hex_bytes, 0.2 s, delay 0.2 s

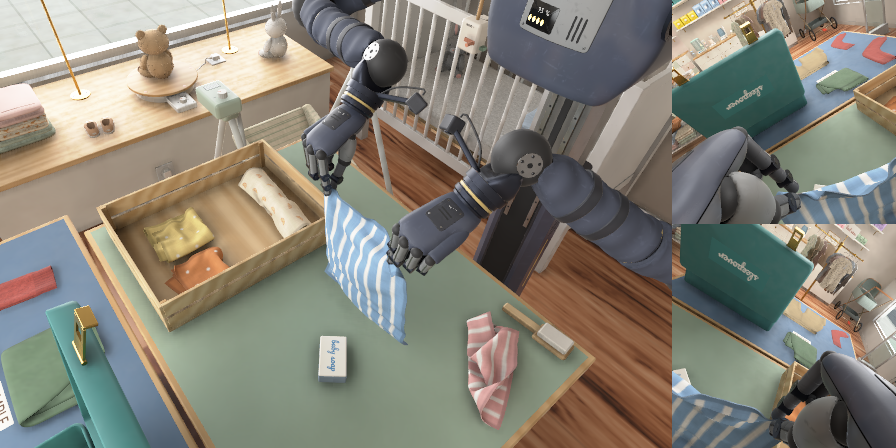R 5 537 597, -5 98 -17, -80 -14 -58, 0, tips 14 38 125, 17 50 125, 6 45 63, -10 43 56, -22 41 51. L 111 538 443, -22 97 10, 82 13 56, 0, tips 16 -39 125, 21 -53 126, 6 -45 63, -10 -43 56, -22 -42 51. Base. Camera 1604, 2 72 69, 100 -3 0

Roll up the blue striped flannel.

80A7B87F9800800800FFF8008008008008008008008008008008008008008008007FC8437FF800800800FFF800800800800800800800800800800800800800800800800800800
